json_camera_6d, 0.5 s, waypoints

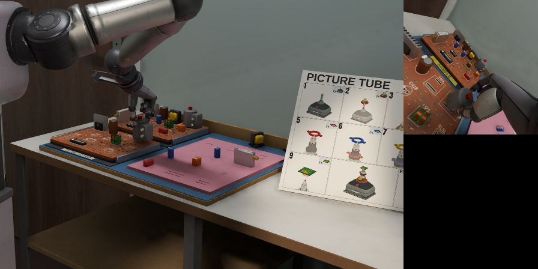R -162 -35 1722, -3 96 28, 62 -20 76, 21, tips 13 16 104, 12 61 105, 6 38 53, -8 35 47. Base. Camera 550, 3 -96 -28
{"arm": {"position": [-0.162, -0.035, 1.722], "rotation": [-0.785, -0.200, 0.587, 0.619, -0.202, 0.759], "gripper": 0.021, "thumb": [0.013, 0.016, 0.104], "index": [0.012, 0.061, 0.105], "middle": [0.006, 0.038, 0.053], "ring": [-0.008, 0.035, 0.047]}, "base": [0.000, 0.000, 0.000]}

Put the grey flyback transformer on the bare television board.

{"arm": {"position": [-0.163, -0.029, 1.724], "rotation": [-0.809, -0.193, 0.555, 0.586, -0.209, 0.782], "gripper": 0.005, "thumb": [0.017, 0.055, 0.088], "index": [0.019, 0.024, 0.088], "middle": [0.006, 0.037, 0.053], "ring": [-0.008, 0.035, 0.047]}, "base": [0.000, 0.000, 0.000]}
